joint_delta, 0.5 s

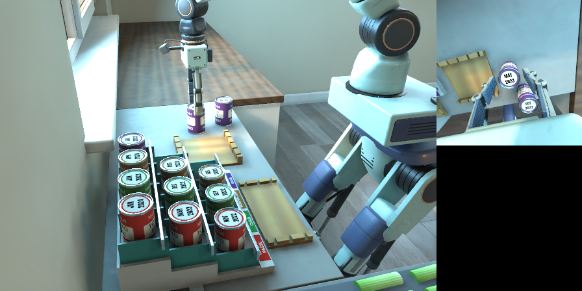R joints 10 38 -24 103 21 44 -46, 463 -236 872, 0 1 -100, 1 -100 -1, 72. Torso joints 343. Base. Camera 635 792 1299, -20 -85 -48, -97 23 0

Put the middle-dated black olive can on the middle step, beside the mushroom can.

R503506504503504490497500 B500500500
